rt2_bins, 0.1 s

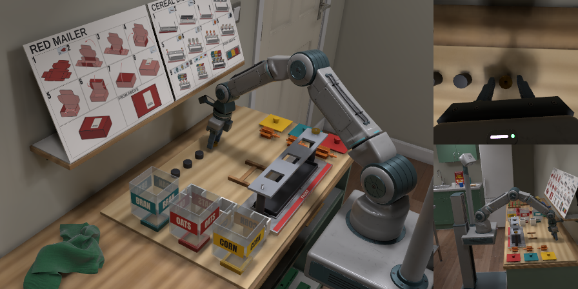R 712 -135 29, 21 3 -98, 14 -99 0, 48. Base. Camera -115 1111 967, 46 -71 -54, -82 -57 4

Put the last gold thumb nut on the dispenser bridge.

0 128 128 128 128 128 128 236 128 128 128
